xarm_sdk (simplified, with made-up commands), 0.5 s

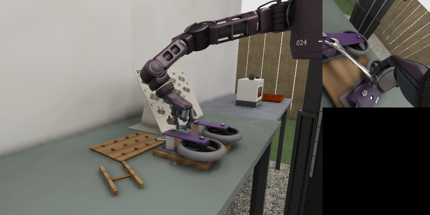R 477 -157 97, -3 2 -100, -71 70 3, 13, tips 13 25 104, 20 50 105, 6 51 105, -9 36 47, -18 35 42. Base. Camera 836 448 307, -41 -89 -21, -91 42 1
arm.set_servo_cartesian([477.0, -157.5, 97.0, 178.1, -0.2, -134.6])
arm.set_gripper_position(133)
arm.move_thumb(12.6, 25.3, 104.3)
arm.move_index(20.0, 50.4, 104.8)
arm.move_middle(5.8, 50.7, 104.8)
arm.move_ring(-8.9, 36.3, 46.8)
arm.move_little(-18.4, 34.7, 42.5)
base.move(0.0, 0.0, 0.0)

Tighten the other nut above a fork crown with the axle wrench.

arm.set_servo_cartesian([436.6, -122.5, 96.5, 178.2, -0.1, -116.9])
arm.set_gripper_position(6)
arm.move_thumb(14.6, 42.3, 98.3)
arm.move_index(19.0, 43.4, 101.8)
arm.move_middle(5.1, 42.2, 101.0)
arm.move_ring(-9.1, 36.5, 46.7)
arm.move_little(-18.1, 34.7, 42.5)
base.move(0.1, 0.1, 0.0)
